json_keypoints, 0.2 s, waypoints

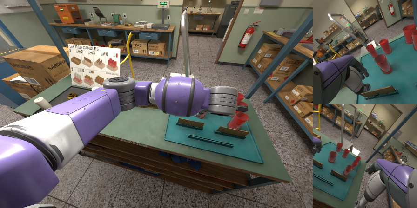R 399 -346 307, 0 0 -100, 100 0 0, 96, tips 15 -12 123, 21 106 124, 4 106 125, -13 107 122. L 501 -43 128, 8 3 -100, -94 -34 -8, 20, tips 15 -30 124, 24 -64 126, 6 -64 125, -10 -40 66. Base. Camera 139 27 508, 66 23 -72, 32 -95 0
{"right": {"points": [399.6, -345.6, 427.2, 341.3, -346.0, 307.4, 457.3, -345.6, 307.0], "thumb": [15.0, -12.0, 123.1], "index": [21.1, 105.6, 124.2], "middle": [4.0, 106.3, 125.3], "ring": [-12.5, 106.7, 121.6]}, "left": {"points": [491.9, -46.4, 247.7, 482.8, -49.7, 126.5, 520.0, -36.1, 129.8], "thumb": [14.5, -29.6, 124.3], "index": [23.6, -64.4, 125.8], "middle": [6.4, -64.4, 125.2], "ring": [-10.0, -40.3, 66.0]}, "base": [0.0, 0.0, 0.000]}

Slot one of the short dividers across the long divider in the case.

{"right": {"points": [399.5, -346.6, 427.0, 341.3, -346.7, 307.1, 457.3, -346.9, 306.9], "thumb": [14.9, -12.0, 123.1]}, "left": {"points": [491.6, -47.2, 247.0, 482.7, -50.3, 125.8, 519.9, -37.3, 129.1], "index": [23.6, -64.6, 125.8], "ring": [-10.0, -39.7, 65.3]}, "base": [20.9, -20.2, -0.154]}
